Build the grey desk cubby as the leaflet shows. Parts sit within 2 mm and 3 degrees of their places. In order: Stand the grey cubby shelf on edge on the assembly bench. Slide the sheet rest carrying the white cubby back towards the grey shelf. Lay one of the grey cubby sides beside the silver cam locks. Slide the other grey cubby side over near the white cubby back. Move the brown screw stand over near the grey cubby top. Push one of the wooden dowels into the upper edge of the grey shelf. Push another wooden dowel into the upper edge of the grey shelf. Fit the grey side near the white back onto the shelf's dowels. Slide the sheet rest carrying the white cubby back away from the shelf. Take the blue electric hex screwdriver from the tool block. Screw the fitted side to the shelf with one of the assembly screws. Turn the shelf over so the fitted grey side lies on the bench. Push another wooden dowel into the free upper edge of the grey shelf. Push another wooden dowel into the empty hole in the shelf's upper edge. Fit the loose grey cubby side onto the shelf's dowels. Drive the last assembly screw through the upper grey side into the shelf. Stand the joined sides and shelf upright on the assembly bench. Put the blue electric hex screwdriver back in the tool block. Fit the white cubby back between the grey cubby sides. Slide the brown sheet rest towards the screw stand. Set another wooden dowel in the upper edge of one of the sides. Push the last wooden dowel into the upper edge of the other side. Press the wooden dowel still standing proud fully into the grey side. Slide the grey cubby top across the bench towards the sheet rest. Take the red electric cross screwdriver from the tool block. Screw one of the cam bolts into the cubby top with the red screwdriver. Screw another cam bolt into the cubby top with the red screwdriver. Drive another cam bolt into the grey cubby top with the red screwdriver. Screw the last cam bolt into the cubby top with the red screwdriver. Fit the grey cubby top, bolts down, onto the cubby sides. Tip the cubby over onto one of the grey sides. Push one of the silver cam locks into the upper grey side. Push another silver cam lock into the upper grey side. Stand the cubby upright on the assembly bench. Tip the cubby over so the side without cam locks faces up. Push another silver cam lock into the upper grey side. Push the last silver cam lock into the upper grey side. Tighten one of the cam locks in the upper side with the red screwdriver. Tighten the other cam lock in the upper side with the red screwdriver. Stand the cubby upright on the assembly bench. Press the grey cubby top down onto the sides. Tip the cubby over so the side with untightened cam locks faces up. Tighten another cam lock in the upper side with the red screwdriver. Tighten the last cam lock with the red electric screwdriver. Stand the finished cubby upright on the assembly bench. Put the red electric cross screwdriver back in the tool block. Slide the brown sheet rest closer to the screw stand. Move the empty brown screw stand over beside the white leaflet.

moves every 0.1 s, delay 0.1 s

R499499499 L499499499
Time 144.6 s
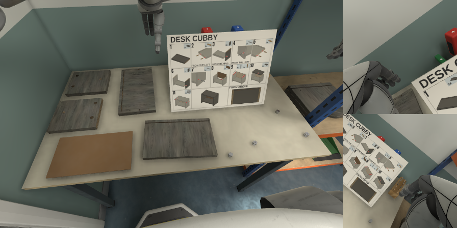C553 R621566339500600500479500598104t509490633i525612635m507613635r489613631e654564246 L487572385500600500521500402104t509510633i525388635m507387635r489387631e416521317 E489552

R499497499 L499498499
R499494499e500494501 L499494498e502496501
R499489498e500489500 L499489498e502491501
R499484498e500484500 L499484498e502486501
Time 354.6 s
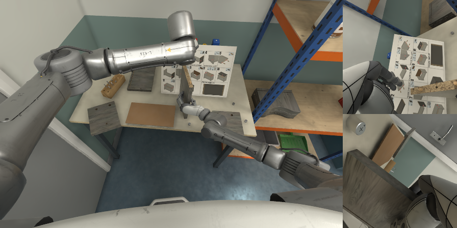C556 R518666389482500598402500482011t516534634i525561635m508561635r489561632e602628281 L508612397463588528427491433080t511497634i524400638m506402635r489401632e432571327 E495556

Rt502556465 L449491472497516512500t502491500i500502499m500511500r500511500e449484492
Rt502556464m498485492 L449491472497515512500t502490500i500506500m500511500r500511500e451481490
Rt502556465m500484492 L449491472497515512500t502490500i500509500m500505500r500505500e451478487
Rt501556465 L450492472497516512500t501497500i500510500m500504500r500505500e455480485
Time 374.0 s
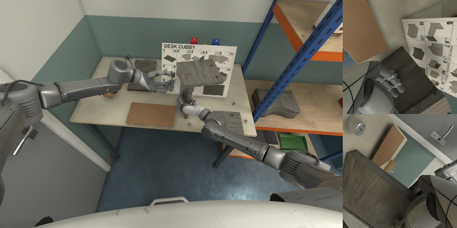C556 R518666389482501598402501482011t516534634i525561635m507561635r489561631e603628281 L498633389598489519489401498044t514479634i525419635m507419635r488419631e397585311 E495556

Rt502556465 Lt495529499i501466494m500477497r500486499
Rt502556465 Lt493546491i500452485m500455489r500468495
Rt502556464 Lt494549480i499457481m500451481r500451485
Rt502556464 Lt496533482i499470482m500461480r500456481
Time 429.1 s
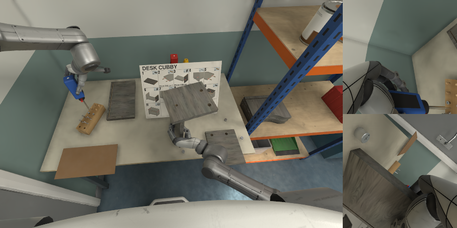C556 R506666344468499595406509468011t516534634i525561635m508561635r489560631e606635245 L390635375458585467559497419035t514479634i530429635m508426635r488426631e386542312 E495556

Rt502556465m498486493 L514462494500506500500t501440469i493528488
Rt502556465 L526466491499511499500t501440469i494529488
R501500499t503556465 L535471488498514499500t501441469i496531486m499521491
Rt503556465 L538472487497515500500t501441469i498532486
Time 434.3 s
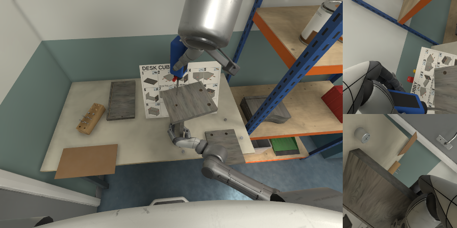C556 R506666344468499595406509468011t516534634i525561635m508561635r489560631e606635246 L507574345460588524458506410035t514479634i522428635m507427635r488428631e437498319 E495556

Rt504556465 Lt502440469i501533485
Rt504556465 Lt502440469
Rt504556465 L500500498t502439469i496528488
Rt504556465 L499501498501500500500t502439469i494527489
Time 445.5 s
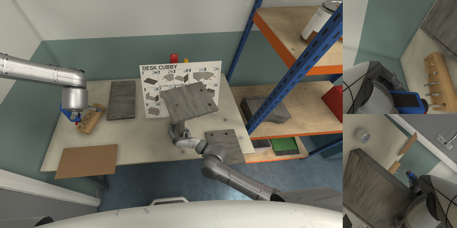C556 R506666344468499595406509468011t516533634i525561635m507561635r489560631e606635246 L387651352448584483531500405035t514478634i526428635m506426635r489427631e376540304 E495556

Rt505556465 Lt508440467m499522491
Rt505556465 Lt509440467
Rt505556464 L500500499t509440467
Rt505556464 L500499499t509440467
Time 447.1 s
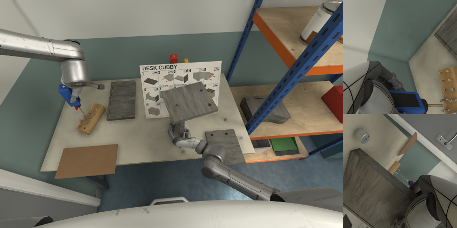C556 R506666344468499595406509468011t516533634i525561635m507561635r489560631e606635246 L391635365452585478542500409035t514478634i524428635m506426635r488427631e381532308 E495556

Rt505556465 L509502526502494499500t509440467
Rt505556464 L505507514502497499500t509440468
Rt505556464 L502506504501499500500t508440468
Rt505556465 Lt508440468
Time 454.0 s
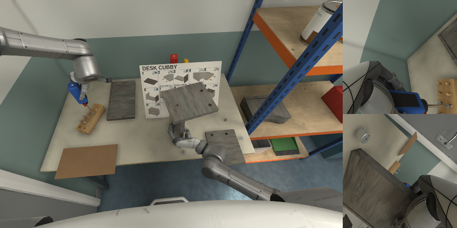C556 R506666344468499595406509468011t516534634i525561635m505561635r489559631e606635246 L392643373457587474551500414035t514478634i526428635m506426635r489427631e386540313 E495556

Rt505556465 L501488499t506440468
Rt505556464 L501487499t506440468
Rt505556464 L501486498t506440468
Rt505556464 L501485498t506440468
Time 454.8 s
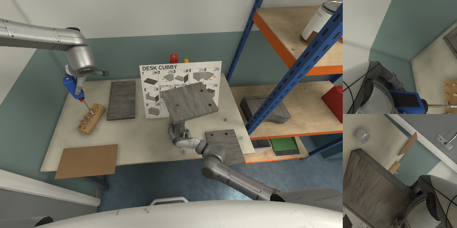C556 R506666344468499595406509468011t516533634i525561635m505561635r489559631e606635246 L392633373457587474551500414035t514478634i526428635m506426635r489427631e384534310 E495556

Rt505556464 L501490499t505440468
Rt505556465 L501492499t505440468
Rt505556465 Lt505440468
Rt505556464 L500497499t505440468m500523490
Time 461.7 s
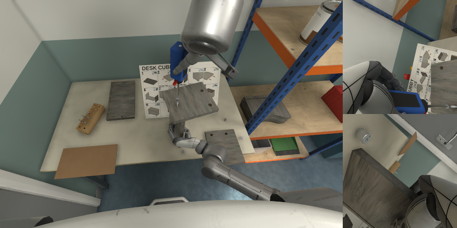C556 R505666344468499595406508468011t516534634i525561635m505560635r489559631e605635246 L507579346456587521459501409035t514478634i525428635m507426635r489427631e441496318 E495556

Rt503556464 Lt508440467
Rt503556464 Lt508440467
Rt503556464 Lt508440467
Rt503556464 L499499499t508440467
Rt503556464 L499502499t508440467
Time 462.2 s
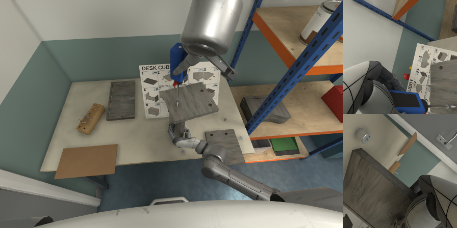C556 R505666344468499595406508468011t516534634i525561635m505560635r489559631e605635246 L507580346456587521459501409035t514478634i525428635m507426635r489427631e441496318 E495556

Rt503556464 L499504498t508440467
Rt503556464 L499504498t508440467
Rt503556464 L499503498t508440467
Rt503556464r499492497 L499503498t508440467
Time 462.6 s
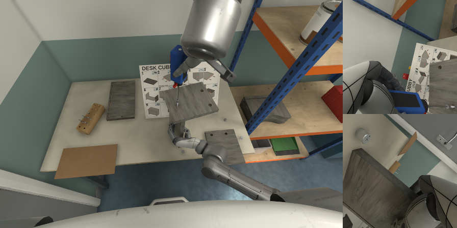C556 R505666344468499595406508468011t516534634i525561635m505560635r489559631e605635246 L507582346456587521459501409035t514478634i525428635m507426635r489427631e441497319 E495556

Rt503556464 L498503498t508440468
Rt503556464 L498505499t508440468
Rt503556464 L498506499t508440468
Rt503556464 L498507499t508440468
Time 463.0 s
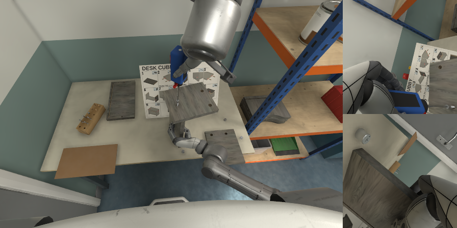C556 R506666345468499595406509468011t516534634i525561635m505560635r488559631e605635247 L508582346456587521459501409035t514478634i525428635m507426635r489427631e442498320 E495556

Rt503556464 Lt508440468
Rt503556465 L498507499t508440468
Rt503556465 Lt508440468
Rt503556465 L498507499t508440468
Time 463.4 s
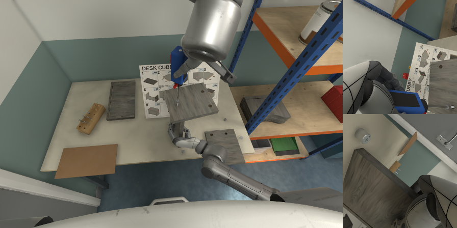C556 R505666345468499595405509469011t516534634i525561635m505561635r488559632e605636247 L508583346456587521459501409035t514478634i525428635m507426635r489427631e442498320 E495556

Rt502556465i493464477 Lt508440468
Rt502556465 Lt508440468
Rt502556465 L498507499t508440468
Rt502556465 Lt508440468
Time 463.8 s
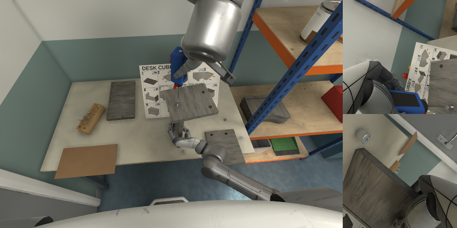C556 R505666345469499595405509469011t516534634i525561635m505561635r487560632e605636246 L508583346456587520460501408035t514478634i524428636m507426635r489427631e442498320 E495556

Rt502555465r501491496 L498506499t508440468
Rt502555465 L497506499t508440468
Rt502555465 L498506499t508440468m499523489
Rt502555466i493463477 L498506499t508440468
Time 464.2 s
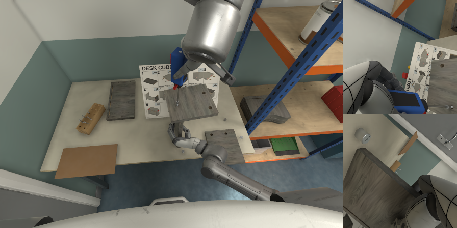C556 R506666345469499595405509469011t516534634i525562636m505561635r488560632e604636246 L507584346456587520460501408035t514478634i524428636m507426635r489427631e442499320 E495556

Rt502555466 L498506499t508440468
Rt501555466 L498506499t508440468
Rt501555466m500484491 L498506498t508440468
Rt501554466r501490495 L498506499t507440468
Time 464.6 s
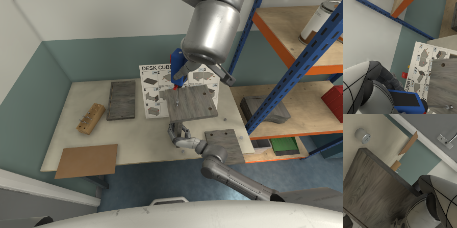C556 R506666345469499595405509469011t516534634i525562636m505561636r488560632e604636246 L508584346456587520460501408035t514478634i524428636m507426635r489427631e443499320 E495556

Rt501554466m501483491r501489495 L498506499t507440468i497534485
Rt501554466i493462476m501482490 L498506499t507440468
Rt501554466m500483491 L498506499t507440469
Rt501554466m496487493 L498506499t507441469
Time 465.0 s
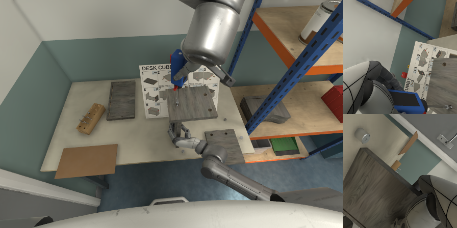C556 R506666345469498595405509470011t516535633i525562636m510561636r489561632e604636246 L507585346456587520460501408035t514478634i523427636m507426635r489427631e443499321 E495556

Rt501554466 L498506499t507441469
Rt501554467m499484491 L498506499t507441469
Rt501553467 L498506499500503500500t507441469
Rt501553467 L498506499t507441469
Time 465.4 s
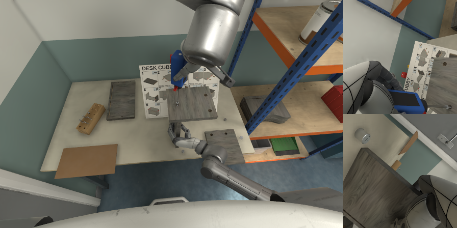C556 R506666345470498595405509470011t516535633i525562636m507562636r488561632e604636245 L507586346456587520461501408035t514478634i523427636m507426635r488427631e443500321 E495556

Rt501554467m498485492 L498506499t507441469
Rt501554467r500488494 L498506499t507441469
Rt501553467 L498506499t507441469
Rt501553467 L498506499t507441469
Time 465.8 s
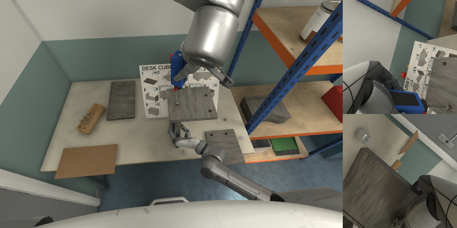C556 R506666345470498595405509470011t516535633i525562636m508562636r488561632e603636245 L507586346456587520461501408035t514478634i523427636m507426635r488427631e443500321 E495556

Rt501553467 L498506499t507441469
Rt501553467 L498506499t506441469
Rt501553467m498484491 L498506499t506441469
Rt501553467 Lt506441469
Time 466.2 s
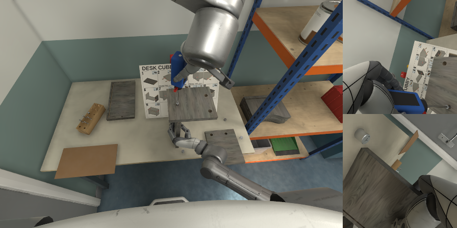C556 R506666345471498596405509471011t516535633i525562636m508562636r488561632e603637244 L508587346456587520461501408035t514478634i523427636m507426635r488427631e444500321 E495556

Rt501554467 Lt506441469
Rt502554467 Lt506441469
Rt502554467 Lt506441469
Rt502554467 L498504499t506441469
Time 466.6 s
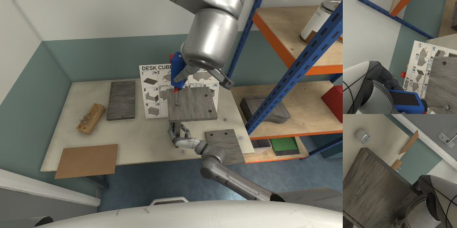C556 R506666345471498596405509471011t516535633i525562636m508562636r488561632e603637244 L507587346456587519461501408035t514477634i523427636m507426635r488427631e444501321 E495556

Rt502554467 L498505499t506441469
Rt502554467 L498506498t506441469
Rt502554467 L498506498t506441469r501510497
Rt502554467r501487494 L498506499t505441469m499524489
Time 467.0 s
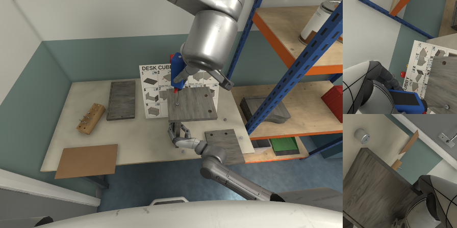C556 R506666345471498596405509471011t516535633i525562636m508562636r488561632e603637244 L507588346456587519461501408035t514477634i523427636m507426635r488427631e444501321 E495556

Rt502554467 L498506499t505441469
Rt502554467 L498507499t505442469
Rt502554467 Lt505442470
Rt502554467 Lt505442470r502511496
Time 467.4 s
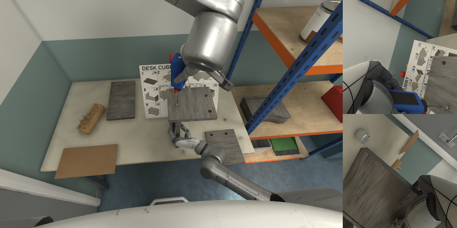C556 R506666345471498596405509471011t516535633i525562636m508562636r488561632e602637243 L507588346456587519461501408035t514477633i522426636m506426635r488427631e444501322 E495556

Rt502553467 L498506499t505442470i499536484
Rt502554467 L498507499t505442470
Rt502553467 Lt504442470r502510497
Rt502553467 Lt504442470
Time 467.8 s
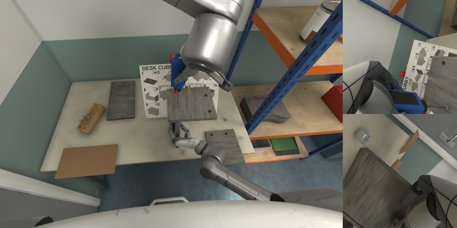C556 R506666345471498596405509472011t516535633i525562636m508562636r488561632e602637243 L507589346456588519462501408035t514477633i522426636m506426635r488428631e444502322 E495556

Rt502554467 L498506499t504442470i499536484
Rt502553467 L498507499t504442470
Rt502553467m498483490r501486493 Lt504442470
Rt502553467 Lt509441468i498536483m500521492r501508498
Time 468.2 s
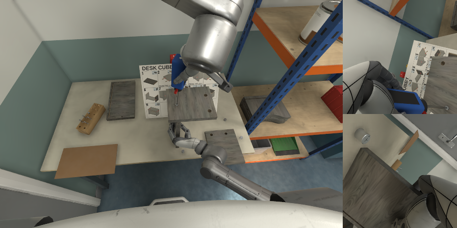C556 R506666345471498596405509471011t516535633i525562636m508562636r488561632e603637244 L508589346456587520461501408035t514477633i523426636m506426635r488428631e444502322 E495556

Rt502553467 Lt509441468
Rt502553467 Lt509441468
Rt502553467 Lt509442468r501509497
Rt502553467 Lt509442468
Rt502553467 Lt509442469
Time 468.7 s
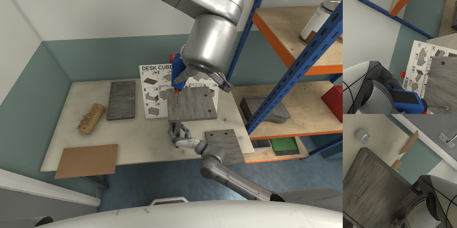C556 R506666345471498596405509471011t516535633i525562636m508562636r489561632e603637244 L507589346456587520461501408035t514476633i523426636m506425636r488427631e444502322 E495556

Rt502553467 Lt509442469
Rt502553467 Lt509442469
Rt502553468 Lt509442469
Rt502553468 Lt509442469
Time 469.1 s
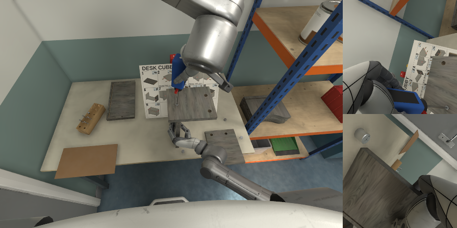C556 R506666345471498596405509471011t516534633i525562636m508562636r489561632e603637244 L507589346456587520461501408035t514476633i523425636m506425636r487427631e444502322 E495556

Rt502553467 Lt509442469
Rt503553467 L498508499t509442469
Rt503553467 Lt509442469
Rt503553468 Lt509442469
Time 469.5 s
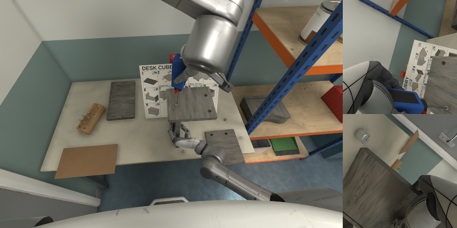C556 R506666345471498596405509471011t516534633i525562636m508562636r489561632e602637244 L508589346456587520461502408035t514476633i523425636m506425636r487427631e445502322 E495556

Rt503553468 Lt509442469
Rt503553467 Lt509442469
Rt503553467 Lt509442469
Rt503553467 Lt509442469
Rt503553468 Lt509442469
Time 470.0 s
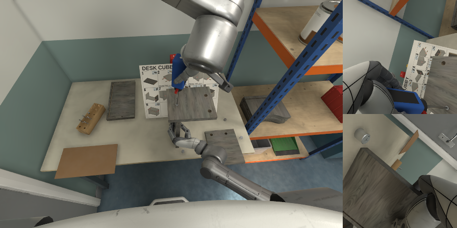C556 R506666345471498596405509471011t516534633i525562636m508562636r489561632e603637244 L508589346456587520461501408035t514476633i523425636m506425636r487427631e445502322 E495556

Rt503553468 Lt509442469
Rt503553468m497483490 Lt509442469
Rt503553468 L497507498t509442469
Rt503553468m498482490 Lt509442469
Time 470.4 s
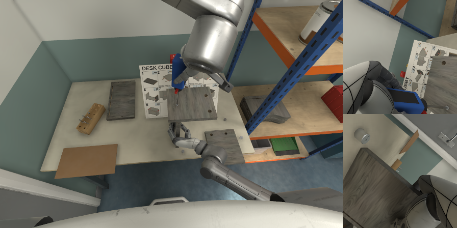C556 R506666345471498596405509471011t516534633i525562636m507562636r489561632e602637244 L508589346456587520461501408035t514476633i523425636m506425636r487427631e445502322 E495556

Rt503553468m501482490 L496507497t509442469
Rt503554467m503482489r501486493 Lt509442469
Rt503554468m505481489 L496507497t509442469
Rt503554467m502482489 L496507497t509442469
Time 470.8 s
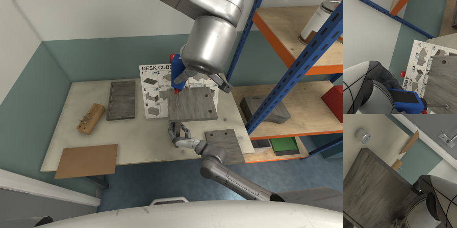C556 R506666345471499596405509471011t516534633i525562636m503561635r488560632e602637243 L507589346456587520462502408035t514476633i523425636m506425636r487427631e444502322 E495556

Rt503554467m496484491 L496507497t509442469
Rt503554468i493463477 Lt509442469
Rt503554468 Lt509442469
Rt503554468m500482490 L498507498t509442469
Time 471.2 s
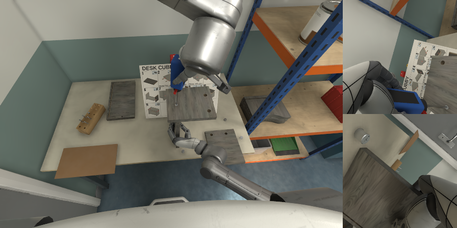C556 R506666345471498596405509471011t516534633i525562636m505562635r490561632e603637244 L507589346456587521461502408035t514476633i523425636m506425636r487427631e444502322 E495556

Rt503554468 Lt509442469
Rt503554468m503482490 L497508497t509442469
Rt503554467m504481489 Lt509442469
Rt503554467 Lt509442469
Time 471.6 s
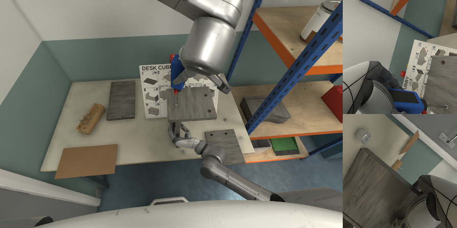C556 R506666345471499596405509471011t516534633i525562636m501561635r489560632e602637243 L507589346456587520461502408035t514476633i523425636m506425636r487427631e444502322 E495556

Rt503554467 L498507498t509442469
Rt503554468m502482490 L498507498t509442469
Rt503554468 Lt509442469
Rt503554468m500483491 Lt509443469i498539483
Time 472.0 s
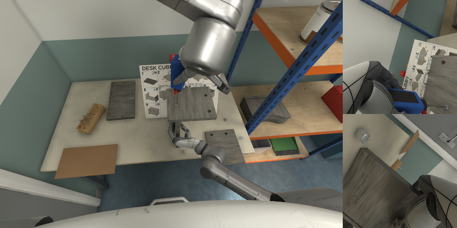C556 R506666345471498596405509471011t516534633i525562636m506561635r489561632e602637243 L507590346456587520462502408035t514476633i523424636m506425636r487428631e444502322 E495556

Rt503554468m495486493 Lt509442469i498538483
Rt503554467 Lt509442469
Rt503554467m497484491 Lt509442469
Rt503554468m499483491 Lt509442469
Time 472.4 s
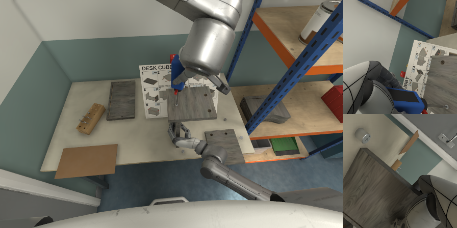C556 R506666345470498596405509471011t516534633i525562636m507562636r490561632e603637244 L507590346456587521461502408035t514476633i523425636m506425636r488428631e444502322 E495556

Rt503554468 L497508497t509442469
Rt503554468 Lt509442469
Rt504554468m497484492r499485492 L498508498t509442469
Rt504554468 Lt509443469
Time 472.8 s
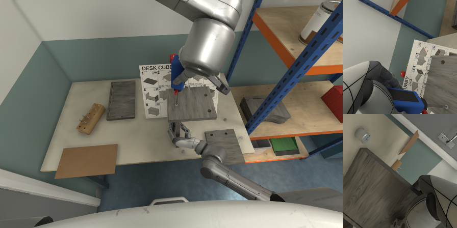C556 R506666345471498596405509471011t516534633i525562636m509561635r490561632e603637244 L507590346456587521461502408035t514476633i523424636m506425636r487428631e444502322 E495556

Rt504554468r500485492 Lt509443469
Rt504554468 Lt509443469
Rt504554468m497484491 Lt508443469
Rt504554468 Lt508443469
